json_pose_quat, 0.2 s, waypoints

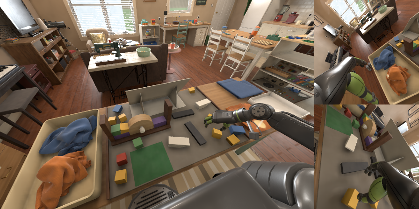R 295 -441 878, 13 -11 -99, 67 74 1, 63, tips 16 8 125, 24 85 126, 7 85 125, -10 40 66, -22 39 60. L 294 414 1196, 0 0 -100, -100 0 0, 96, tips 15 12 123, 23 -106 124, 6 -106 125, -10 -40 66, -21 -39 60. Base. Head -20 45. Camera 95 -28 1384, 67 -24 -71, -34 -94 0
{"right": {"position": [0.295, -0.441, 0.878], "rotation": [0.081, 0.357, 0.930, -0.028], "gripper": 0.063, "thumb": [0.016, 0.008, 0.125], "index": [0.024, 0.085, 0.126], "middle": [0.007, 0.085, 0.125], "ring": [-0.010, 0.040, 0.066], "little": [-0.022, 0.039, 0.060]}, "left": {"position": [0.294, 0.414, 1.196], "rotation": [0.000, 0.707, -0.707, 0.000], "gripper": 0.096, "thumb": [0.015, 0.012, 0.123], "index": [0.023, -0.106, 0.124], "middle": [0.006, -0.106, 0.125], "ring": [-0.010, -0.040, 0.066], "little": [-0.021, -0.039, 0.060]}, "base": [0.000, 0.000, 0.000], "head": [-0.349, 0.785]}

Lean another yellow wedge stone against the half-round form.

{"right": {"position": [0.281, -0.471, 0.866], "rotation": [0.081, 0.356, 0.931, -0.032], "index": [0.024, 0.086, 0.125], "middle": [0.007, 0.086, 0.126], "ring": [-0.010, 0.040, 0.065], "little": [-0.021, 0.039, 0.059]}}
